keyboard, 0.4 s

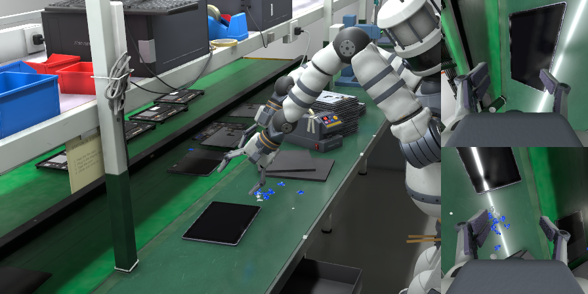R 78 656 1794, -45 88 -13, -72 -28 64, 96. L 19 654 1577, -57 79 23, 74 61 -27, 96. Camera 800, -1 33 94, 100 4 0

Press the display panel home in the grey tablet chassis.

esc
